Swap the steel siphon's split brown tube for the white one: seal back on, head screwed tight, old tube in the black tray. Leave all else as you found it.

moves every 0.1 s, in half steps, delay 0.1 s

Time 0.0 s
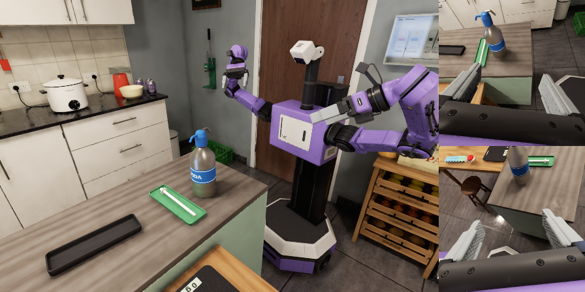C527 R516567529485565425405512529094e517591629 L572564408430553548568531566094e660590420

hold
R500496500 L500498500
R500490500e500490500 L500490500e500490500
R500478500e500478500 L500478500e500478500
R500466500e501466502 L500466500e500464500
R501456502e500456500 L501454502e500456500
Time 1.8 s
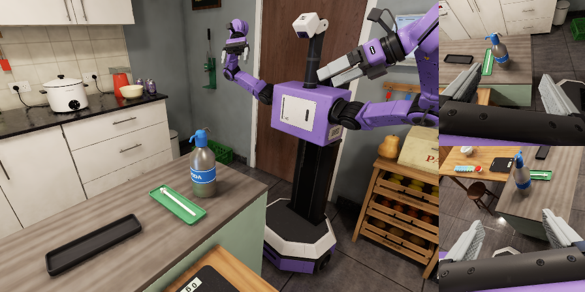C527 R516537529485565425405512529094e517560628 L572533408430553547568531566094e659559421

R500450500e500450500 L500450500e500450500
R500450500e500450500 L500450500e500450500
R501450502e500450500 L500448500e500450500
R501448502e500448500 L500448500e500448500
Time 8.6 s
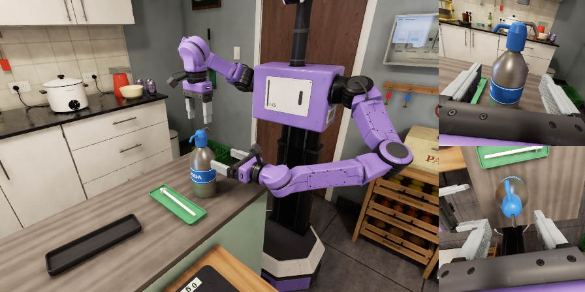C527 R482574440500600500425500567070e471523523 L500603423425500566566500575094e624593401

R501500502
L500500500
R500504500 L496502501
R498520501 L479502518
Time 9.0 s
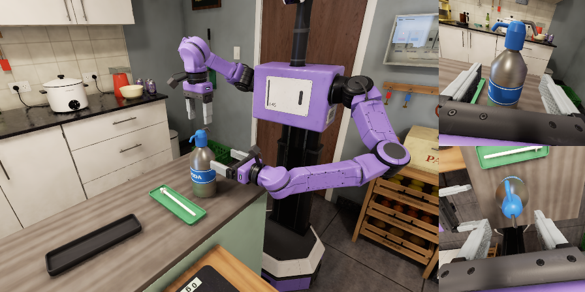C527 R482574440500600500426500567070e471523523 L500603424425500567567500575094e623594401

R498540501 L458500537
R498560501500498500500 L438500557
R497572500 L425500566
R499574498 L423500570
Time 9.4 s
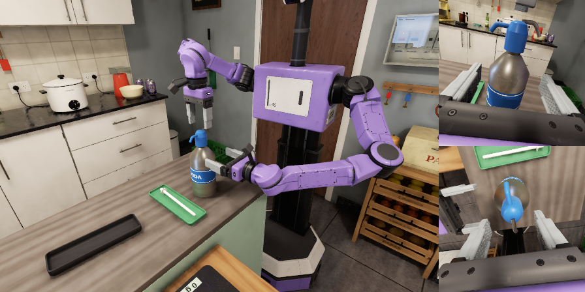C527 R482580440500600500426500567070e470525523 L494603429426499567567500574094e618595402

R500568500500498500500 L425500566
R500556500e488530495 L440500556
R501544502 L453500544
R500526500 L473500527
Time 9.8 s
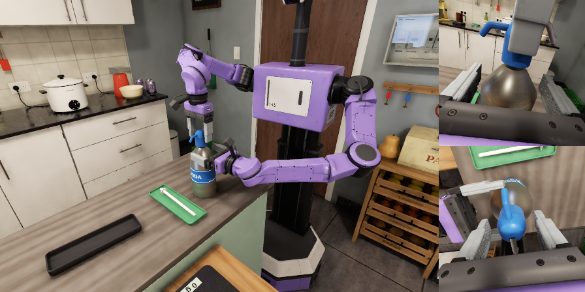C527 R482593440500600500425500566070e467531522 L480603441426499567567500574094e604597407

hold
hold
R503500500500500500460 L502498499500500500460
R501500502500500500460 L502500499500500500460
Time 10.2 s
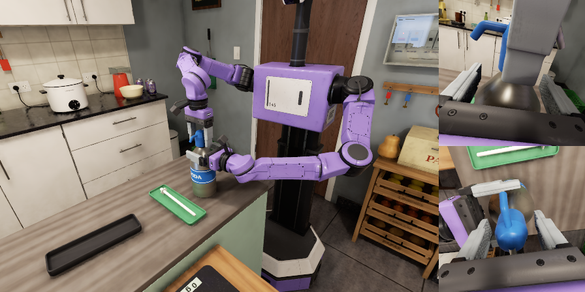C527 R481595440500600500425500566070e467532522 L478603444425500567567500575094e602597407

R500500500500500500460 L499500498500500500460
R500500500500500500490 L500508500499498498460e502494496
R500500500500500500490 L499514498499498498490
R500500500500500500490 L499516498499500498490
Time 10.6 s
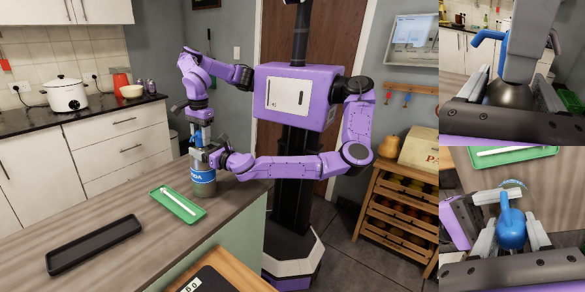C527 R482595440500600500425500566044e467532522 L478601443426499567567500574069e602596407

L499516498499500498490
L499516498497500497490
hold
hold
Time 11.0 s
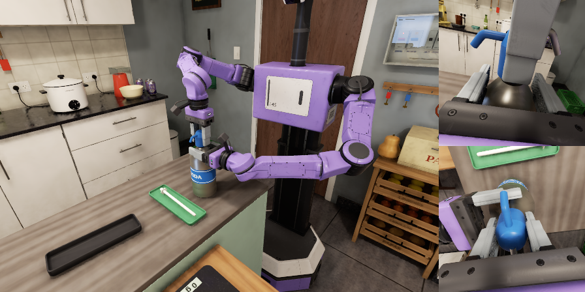C527 R482595440500600500425500566044e467532522 L478601444426499567567500575068e602595407

hold
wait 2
R500500500500454500500
R500500500500408500500
R500500500500374500500e486540499
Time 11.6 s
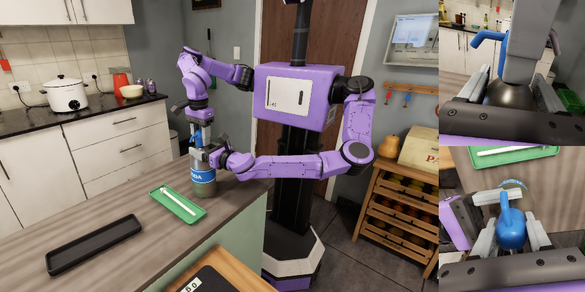C527 R482595440500600500421500562044e467532522 L478601444426499567567500574068e602595407

R500500500500374500516
R498500501500410500500
R497500500
R497500497502486499500
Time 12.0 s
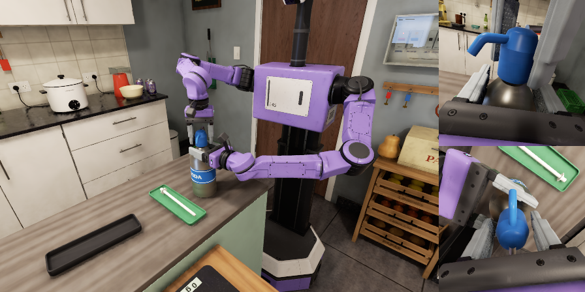C527 R482595440500600500400500496060e464538522 L478601444426499567567501574068e602596406

R497496497 L499516498500500497500
R497470497
R496438498
R496420498
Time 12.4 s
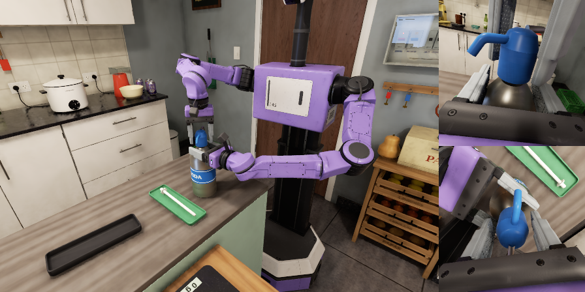C527 R482594440500600500401500489060e465538522 L478601444426499567567500574068e602596407

R497422500
R499450498500500500500e507482499
R499476498
hold
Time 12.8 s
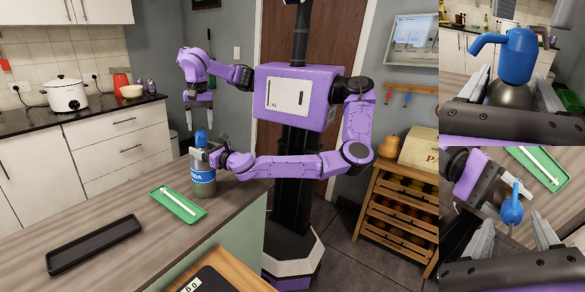C527 R482580440500600500401500489060e467532522 L478601444426499567567500574068e602596407

R496500498500500500460
R496502498500500500460
R497502497500500500460
R497502497500500500481
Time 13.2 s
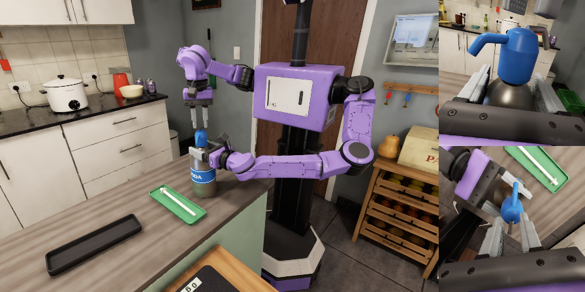C527 R482580440500600500401500489020e467532522 L478601444426499567567500574067e602596407

R499502498
hold
hold
hold
hold
